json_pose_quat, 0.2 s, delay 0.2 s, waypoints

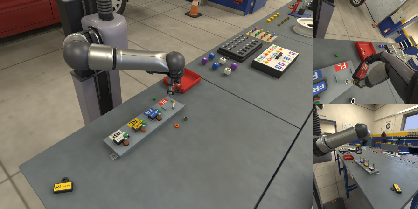R 427 27 972, 0 -1 -100, -46 89 -1, 52, tips 12 6 105, 20 70 105, 6 70 105, -9 36 47. Base. Camera 852 -548 1524, -49 55 -68, 72 69 4
{"arm": {"position": [0.427, 0.027, 0.972], "rotation": [0.000, -0.239, 0.971, -0.007], "gripper": 0.052, "thumb": [0.012, 0.006, 0.105], "index": [0.020, 0.070, 0.105], "middle": [0.006, 0.070, 0.105], "ring": [-0.009, 0.036, 0.047]}, "base": [0.000, 0.000, 0.000]}

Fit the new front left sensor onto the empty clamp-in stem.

{"arm": {"position": [0.424, 0.023, 0.960], "rotation": [-0.003, -0.034, 0.999, -0.001], "gripper": 0.037, "thumb": [0.013, 0.016, 0.104], "index": [0.020, 0.065, 0.105], "middle": [0.005, 0.065, 0.104], "ring": [-0.009, 0.035, 0.048]}}
